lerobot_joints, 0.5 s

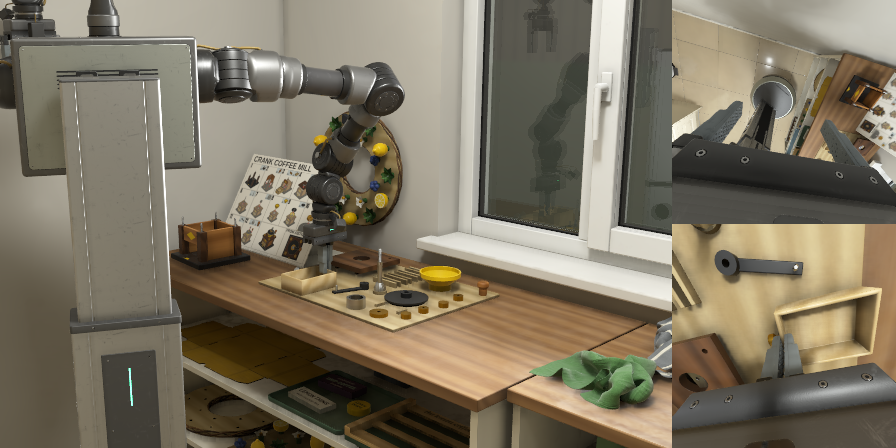R joints 71 81 -127 112 -37 -21 87, 250 -521 50, 0 0 -100, -42 91 0, 4. L joints 147 24 -109 117 -71 48 -149, 399 163 563, 0 0 -100, 47 -88 0, 110. Torso joints 874. Base. Camera -1807 42 666, 94 -27 -23, -28 -96 -1
{"right_j1.pos": 71.1, "right_j2.pos": 81.2, "right_j3.pos": -126.8, "right_j4.pos": 111.7, "right_j5.pos": -37.1, "right_j6.pos": -20.6, "right_j7.pos": 86.6, "right_grip.pos": 4, "left_j1.pos": 146.8, "left_j2.pos": 24.2, "left_j3.pos": -109.2, "left_j4.pos": 117.5, "left_j5.pos": -70.5, "left_j6.pos": 48.2, "left_j7.pos": -149.4, "left_grip.pos": 100, "t1.pos": 874.4, "forward.pos": 0.0, "left.pos": 0.0, "turn_left.pos": 0.0}

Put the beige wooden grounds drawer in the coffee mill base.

{"right_j1.pos": 77.6, "right_j2.pos": 85.0, "right_j3.pos": -121.7, "right_j4.pos": 117.7, "right_j5.pos": -49.8, "right_j6.pos": -20.0, "right_j7.pos": 86.7, "right_grip.pos": 0, "left_j1.pos": 146.7, "left_j2.pos": 24.2, "left_j3.pos": -109.3, "left_j4.pos": 117.4, "left_j5.pos": -70.5, "left_j6.pos": 48.2, "left_j7.pos": -149.5, "left_grip.pos": 100, "t1.pos": 874.4, "forward.pos": 0.0, "left.pos": 0.0, "turn_left.pos": 0.0}
